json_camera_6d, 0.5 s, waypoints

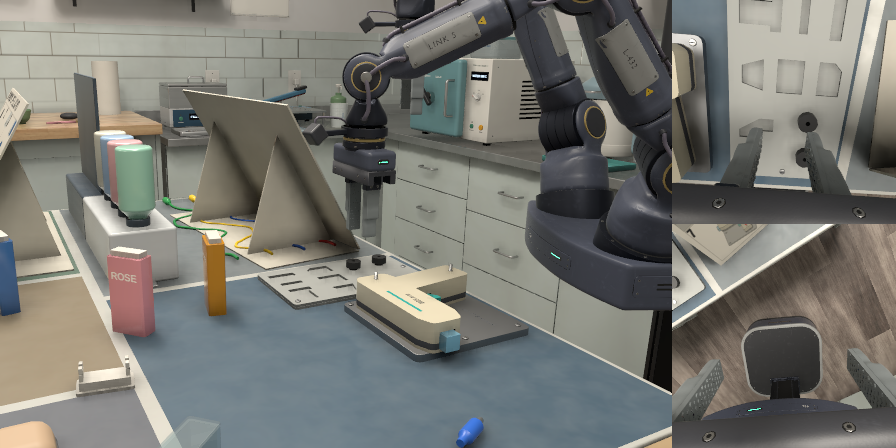R 140 -223 1204, -2 97 26, -5 -26 96, 110. L 38 2 988, -3 97 25, -47 -24 85, 37. Base. Camera 1195, 2 -97 -26
{"right": {"position": [0.140, -0.223, 1.204], "rotation": [-0.998, 0.000, -0.056, -0.054, -0.261, 0.964], "gripper": 0.110}, "left": {"position": [0.038, 0.002, 0.988], "rotation": [-0.885, 0.096, -0.456, -0.466, -0.237, 0.853], "gripper": 0.037}, "base": [0.000, 0.000, 0.000]}

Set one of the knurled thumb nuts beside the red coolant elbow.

{"right": {"position": [0.140, -0.223, 1.204], "rotation": [-0.998, 0.000, -0.057, -0.054, -0.260, 0.964], "gripper": 0.110}, "left": {"position": [0.030, 0.027, 1.026], "rotation": [-0.738, 0.159, -0.656, -0.675, -0.203, 0.710], "gripper": 0.037}, "base": [0.000, 0.000, 0.000]}
